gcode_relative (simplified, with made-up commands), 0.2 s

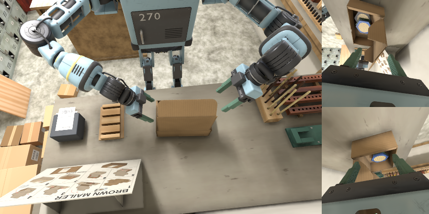R 471 -81 123, 5 60 -80, -100 9 0, 90. L 531 181 276, 8 -55 -83, 99 -3 11, 72. Base. Camera 838 -39 840, -47 0 -89, 8 100 -4

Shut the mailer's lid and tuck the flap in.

T1 G91 G1 X-7.8 Y1.0 Z-6.3 A-1.1 B0.1 C0.0 S89.9
T2 G91 G1 X-0.2 Y-29.6 Z25.0 A5.0 B-3.0 C0.2 S71.6
